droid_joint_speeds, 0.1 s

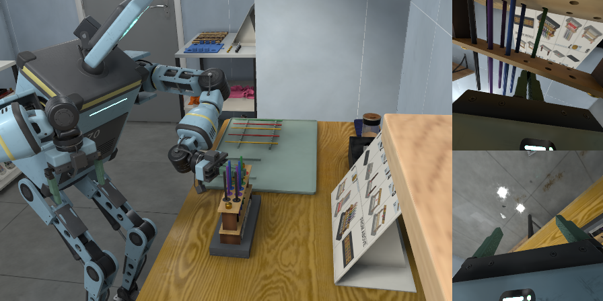R joints 142 74 -88 129 -73 102 -109, 379 -329 233, 0 0 -100, 25 97 0, 110. L joints 125 8 -119 97 -2 -88 118, 659 5 178, 100 0 0, 0 100 0, 6. Torso joints 323. Base. Camera 1217 -954 804, -48 76 -45, 86 51 -5

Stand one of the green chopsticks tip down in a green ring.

[0.00, 0.00, 0.00, 0.00, 0.00, 0.00, 0.00, 0.00, -0.02, -0.02, 0.02, -0.02, 0.04, -0.07, -0.02, 0.84, 0.000, 0.000, 0.000, 0.00]
